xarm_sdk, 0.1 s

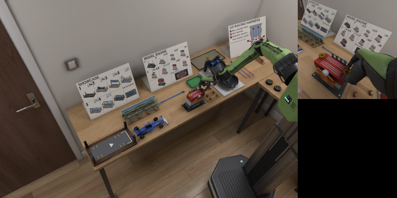R 303 -526 145, 24 14 -96, 52 -86 0, 8, tips 15 30 124, 16 63 124, 7 44 70, -10 40 62. Base. Camera 924 547 1447, -12 -63 -77, -98 20 0
arm.set_servo_cartesian([302.5, -526.0, 145.0, -179.9, -16.1, 31.1])
arm.set_gripper_position(73)
arm.move_thumb(14.8, 30.0, 123.8)
arm.move_index(15.5, 62.9, 124.2)
arm.move_middle(6.8, 43.6, 70.1)
arm.move_ring(-9.9, 40.4, 62.1)
base.move(0.0, 0.0, 0.0)

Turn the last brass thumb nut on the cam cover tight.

arm.set_servo_cartesian([302.2, -525.6, 145.9, -180.1, -19.7, 7.0])
arm.set_gripper_position(0)
arm.move_thumb(17.2, 49.8, 117.2)
arm.move_index(18.3, 45.3, 118.3)
arm.move_middle(6.8, 43.6, 68.0)
arm.move_ring(-9.9, 40.4, 60.2)
base.move(0.0, -0.1, 0.0)
